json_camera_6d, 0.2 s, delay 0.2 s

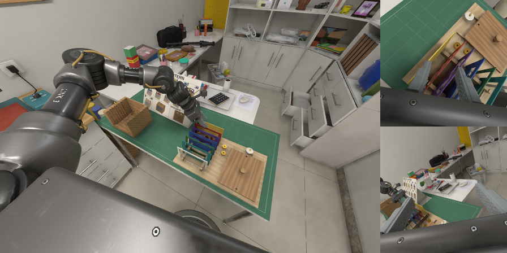R 530 71 283, -27 -68 68, 96 -10 28, 110. L 74 -26 649, 60 55 58, -1 73 -68, 44. Base. Head 18 49. Camera 643, 0 -65 -76
{"right": {"position": [0.530, 0.071, 0.283], "rotation": [0.124, -0.724, -0.679, 0.955, -0.098, 0.279], "gripper": 0.110}, "left": {"position": [0.074, -0.026, 0.649], "rotation": [0.799, -0.406, -0.444, -0.008, 0.731, -0.683], "gripper": 0.044}, "base": [0.000, 0.000, 0.000], "head": [0.317, 0.861]}

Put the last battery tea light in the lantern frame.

{"right": {"position": [0.529, 0.070, 0.282], "rotation": [0.123, -0.724, -0.679, 0.955, -0.099, 0.279], "gripper": 0.110}, "left": {"position": [0.178, 0.010, 0.634], "rotation": [0.788, -0.278, -0.549, -0.200, 0.728, -0.656], "gripper": 0.045}, "base": [0.000, 0.000, 0.000], "head": [0.316, 0.861]}
